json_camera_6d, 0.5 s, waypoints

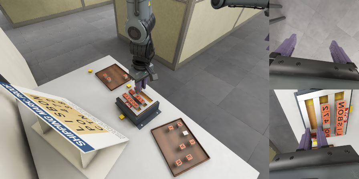R 29 -11 614, 2 66 75, -77 49 -41, 19. L 671 -230 653, 2 67 74, 50 -65 57, 94. Camera 561, -2 -67 -74
{"right": {"position": [0.029, -0.011, 0.614], "rotation": [0.638, 0.566, -0.522, -0.770, 0.489, -0.410], "gripper": 0.019}, "left": {"position": [0.671, -0.230, 0.653], "rotation": [-0.867, -0.360, 0.344, 0.497, -0.651, 0.573], "gripper": 0.094}}

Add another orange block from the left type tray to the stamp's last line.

{"right": {"position": [0.026, -0.005, 0.623], "rotation": [0.639, 0.566, -0.521, -0.769, 0.488, -0.412], "gripper": 0.009}, "left": {"position": [0.671, -0.230, 0.653], "rotation": [-0.867, -0.359, 0.344, 0.497, -0.652, 0.573], "gripper": 0.094}}
